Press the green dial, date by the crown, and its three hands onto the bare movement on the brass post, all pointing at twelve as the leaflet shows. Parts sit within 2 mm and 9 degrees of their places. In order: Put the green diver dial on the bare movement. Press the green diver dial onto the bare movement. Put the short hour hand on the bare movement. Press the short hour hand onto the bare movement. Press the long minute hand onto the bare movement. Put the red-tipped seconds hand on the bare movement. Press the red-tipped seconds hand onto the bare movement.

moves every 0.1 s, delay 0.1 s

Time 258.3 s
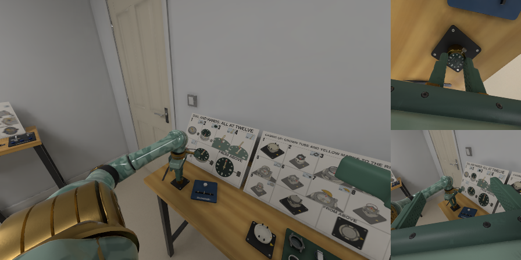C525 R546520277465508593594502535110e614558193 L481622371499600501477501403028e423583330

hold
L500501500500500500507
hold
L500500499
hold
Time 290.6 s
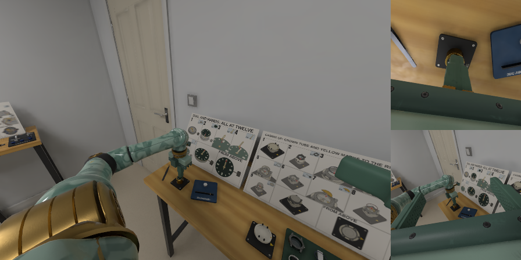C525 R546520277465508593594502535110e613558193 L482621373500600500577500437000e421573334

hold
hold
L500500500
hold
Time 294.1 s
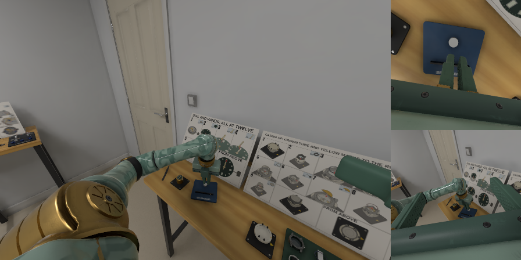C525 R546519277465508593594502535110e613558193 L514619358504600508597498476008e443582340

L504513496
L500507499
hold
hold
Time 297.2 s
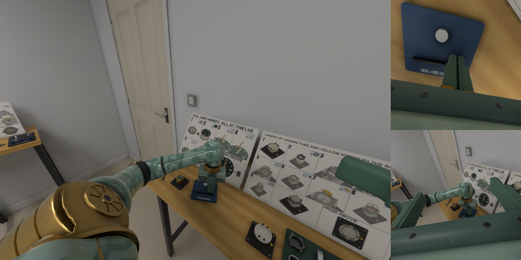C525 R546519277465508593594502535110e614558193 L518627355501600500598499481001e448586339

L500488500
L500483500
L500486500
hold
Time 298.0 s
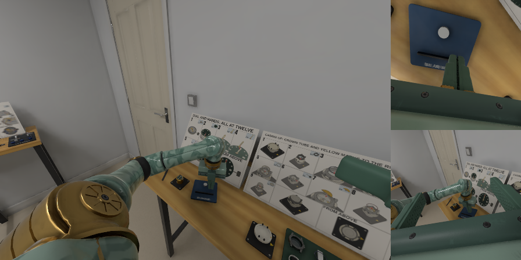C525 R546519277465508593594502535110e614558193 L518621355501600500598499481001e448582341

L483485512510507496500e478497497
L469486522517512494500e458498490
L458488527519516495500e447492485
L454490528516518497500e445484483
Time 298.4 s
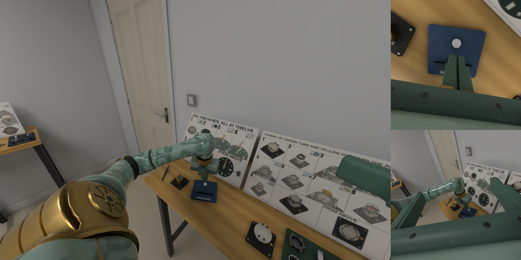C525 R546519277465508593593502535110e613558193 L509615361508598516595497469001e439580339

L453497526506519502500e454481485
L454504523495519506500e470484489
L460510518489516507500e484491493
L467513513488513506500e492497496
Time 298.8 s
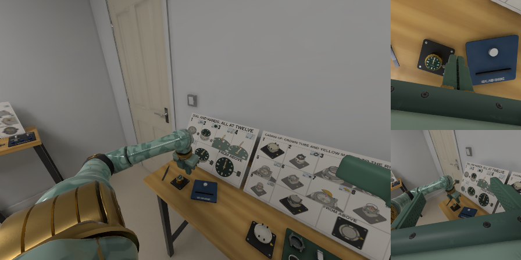C525 R546519277465508593594502535110e614558193 L490615372510598518583501445001e420574333

L480512507492507504500
L492509502
L499505499500500501500
hold
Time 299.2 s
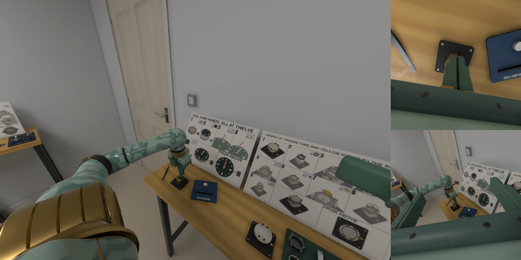C525 R546519277465508593594502535110e614558193 L483619374507599508578500437001e418574332

hold
hold
L500501500
L500502500
hold
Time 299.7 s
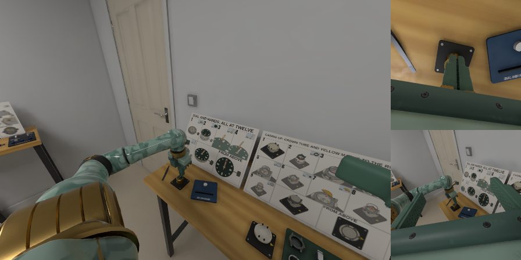C525 R546519277465508593594502535110e614558193 L483620375507599509578500437001e418574332

L500501499
hold
hold
hold
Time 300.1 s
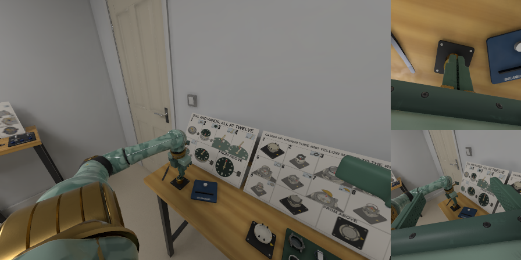C525 R546519277465508593594502535110e614558193 L484620374507599509578500437001e418575332

L499500500499501500500
hold
L500500500
hold
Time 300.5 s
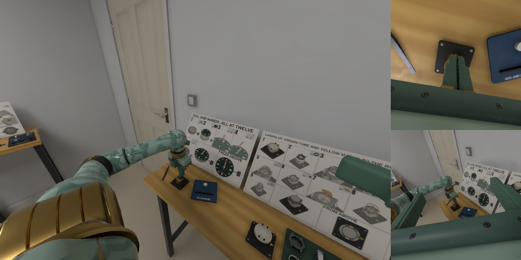C525 R546519277465508593594502535110e614558193 L483621374507599508577500437001e418575332

L500500500
hold
hold
L500500499
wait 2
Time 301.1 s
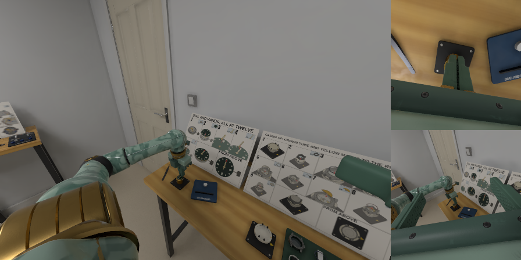C525 R546519277465508593594502535110e614558193 L483621374507599508577500437001e419575332

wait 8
L499499500
hold
hold
hold
L500500500501499499500
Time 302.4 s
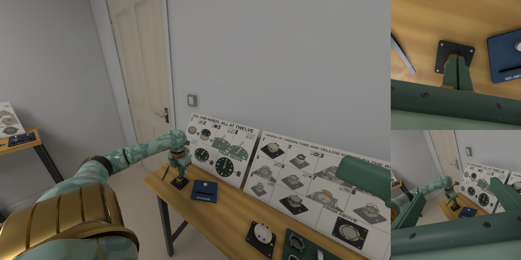C525 R546519277465508593594502535110e614558193 L483621374507599508577500437001e418575332

L500500500502499498500
L500500500503499498500
L500499500503499498500
hold
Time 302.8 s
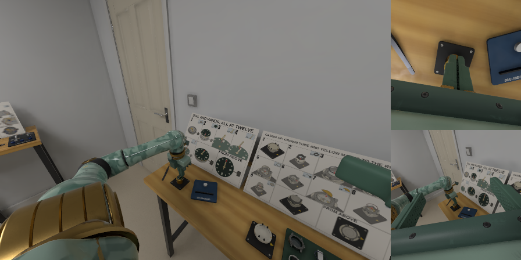C525 R546519277465508593594502535110e614558193 L483621375509599511578500438001e418576331

hold
hold
L500500499500500500507
hold
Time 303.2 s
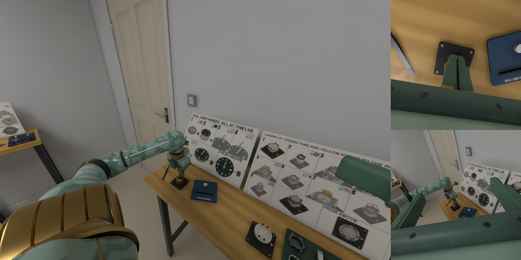C525 R546519277465508593594502535110e614558193 L483621375510599512578500438002e417577330

hold
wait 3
L499497499498500501500
L498496497496500502500
L496496495493500505500
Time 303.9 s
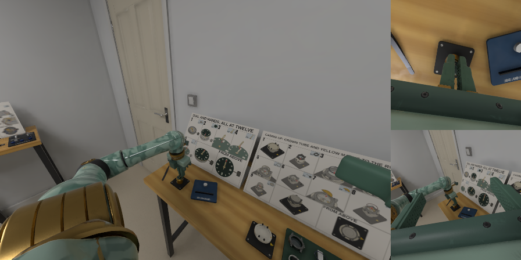C525 R546519277465508593594502535110e614558193 L483620374509599511578499438006e417576330

L495498493491500508500
L495499495493500506500
hold
hold
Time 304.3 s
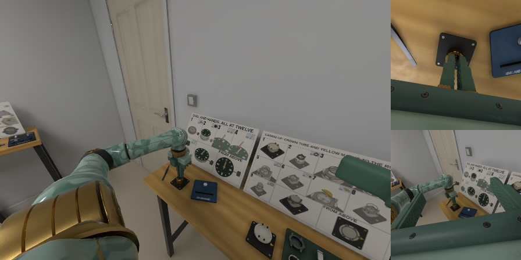C525 R546519277465508593594502535110e613558193 L482620372501600501579500438006e419569334

L500499500500500500497
hold
hold
hold
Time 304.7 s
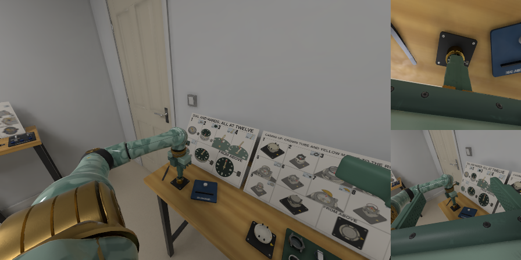C525 R546519277465508593594502535110e614558193 L482620372501600500578499438000e419569335

L499501500
hold
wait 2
L500500499
L500501499
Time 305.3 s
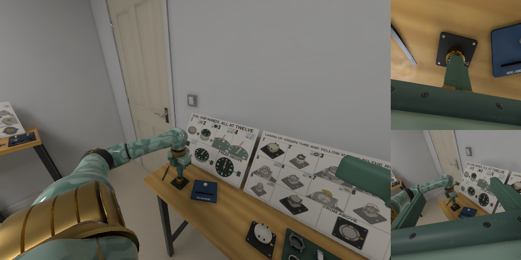C525 R546519277465508593594502535110e614558193 L481620372501600500578499438000e419569335

L500501500
L500501500
hold
L500501499
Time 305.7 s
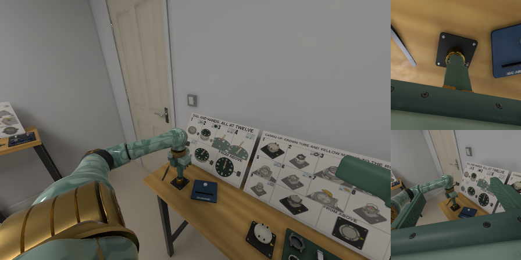C525 R546519277465508593594502535110e614558193 L481621372501600500578499438000e419570334

hold
L500501500
hold
L500501500
L499502499
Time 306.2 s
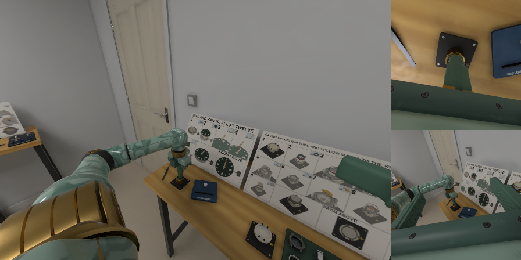C525 R546519277465508593594502535110e614558193 L482621372501600500578499438000e419570334

hold
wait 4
L500500500
L500497500
L501495501
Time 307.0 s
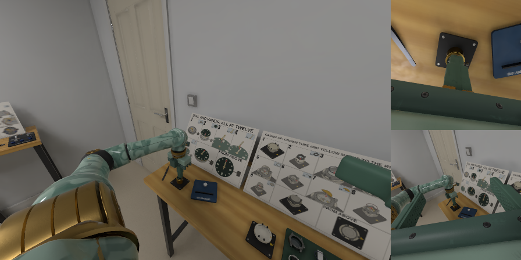C525 R546519277465508593594502535110e614558193 L481621372501600500578499438000e419570334

L502494503
L505495506
L506495508
L505497506
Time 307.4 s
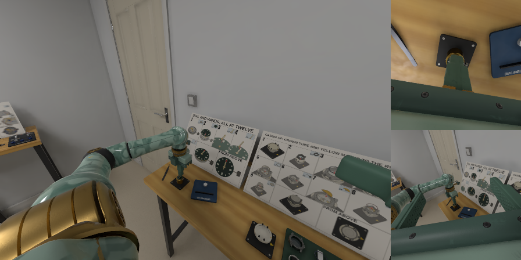C525 R546519277465508593594502535110e614558193 L483619374501600500579499438000e421569336

hold
hold
hold
hold
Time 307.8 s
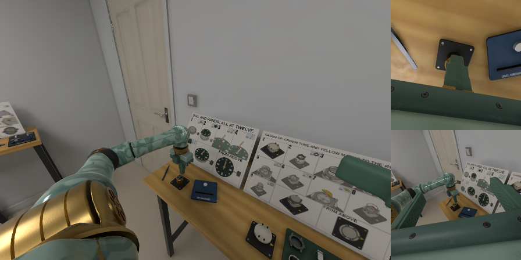C525 R546519277465508593594502535110e614558193 L484618375501600500579499438000e422570336

L500495500
L500489499501500500509
L499480497503500499500e493488500
L498473493506500498531e487483497
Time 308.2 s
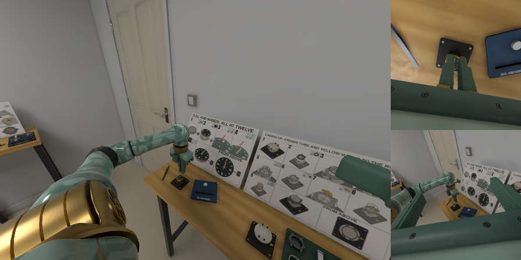C525 R546519277465508593594502535110e614558193 L484616375501600501578500438008e422569337

L497470488511500498500e483489492
L497470485516500497500e482505486
L496471483517500496516e484516483
L495473485516500497500e488515485
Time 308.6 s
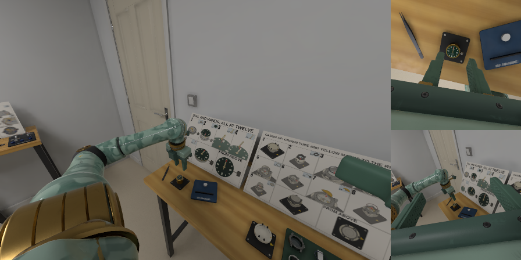C525 R546519277465508593593502535110e614558193 L483603370505598519578508438053e416566334

L496477487514500498500
L498486492508499499500
hold
L500500500500500500500
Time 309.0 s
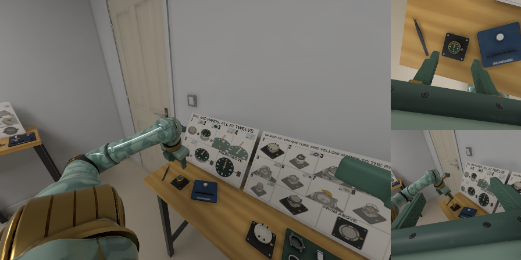C525 R546520278465508593594502535110e614558193 L482596366508593535579515441055e412571329

hold
hold
hold
hold
hold
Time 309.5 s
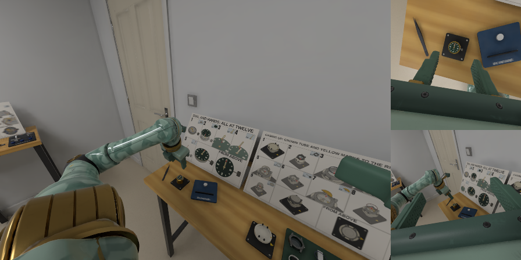C525 R546520277465508593594502535110e614558193 L482596366508594534579515441055e412571329

L499499500
hold
hold
hold
hold
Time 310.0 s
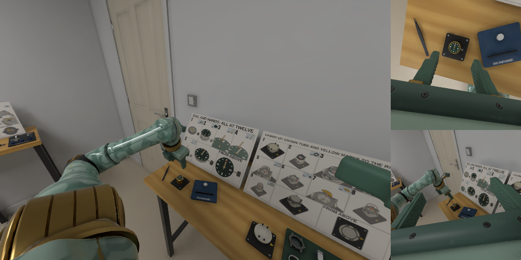C525 R546520277465508593594502535110e614558193 L482596366508594534579515441055e412571328

hold
hold
hold
hold
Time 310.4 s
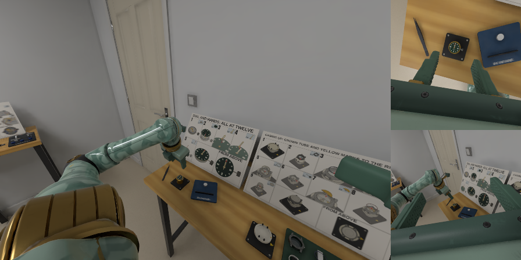C525 R546520277465508593594502535110e614558193 L482596366508594534579515441055e412571328

hold
hold
hold
hold
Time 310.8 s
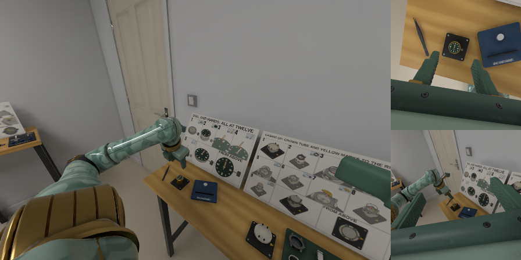C525 R546520277465508593594502535110e614558193 L482596366508594534579515441055e412571328

done
